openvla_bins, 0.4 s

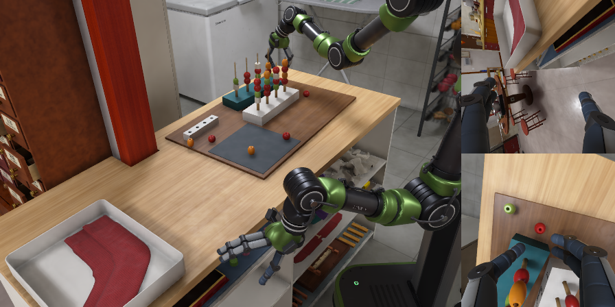R 220 -398 1918, 8 82 57, 94 13 -32, 40, tips 0 -29 145, 12 28 146, -12 28 147. L 33 259 970, -74 64 20, 63 55 55, 126, tips 0 75 145, 12 -74 147, -12 -74 147. Base. Camera 861, -6 -83 -56

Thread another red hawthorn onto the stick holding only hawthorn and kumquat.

133 138 137 126 129 129 82 128 128 128 128 128 128 128 128 128 128 128 128 128 128 128 255 128 128 128 128 128 128 128 128 128 128 128 128
